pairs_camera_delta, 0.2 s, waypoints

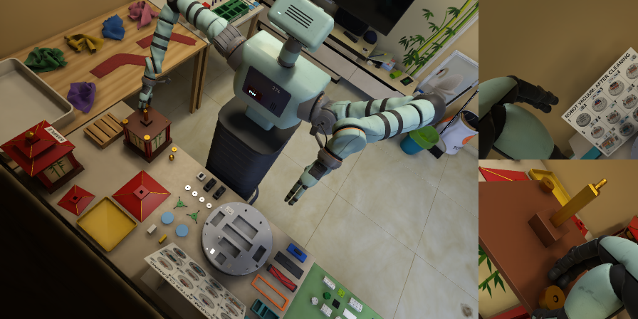R -448 -256 1362, -22 49 84, -36 76 -54, 33, tips 12 16 104, 20 61 105, 5 61 105. L 164 81 797, -23 49 84, 59 -62 52, 81, tips 13 10 103, 18 -89 104, 3 -90 105. Base. Camera 1320, 22 -48 -85

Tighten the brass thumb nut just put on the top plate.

R: position x=-3 y=-2 z=-1 rotation rx=+4.2 ry=-9.2 rz=-16.1 grip=+1 thumb thumb_x=+0 thumb_y=-1 thumb_z=+0 index index_x=+0 index_y=+1 index_z=+0 middle middle_x=+1 middle_y=+1 middle_z=+1 | L: position x=-1 y=+2 z=-1 rotation rx=+0.1 ry=+0.1 rz=+0.0 | base forward=+0 left=+0 turn_left=+0.0
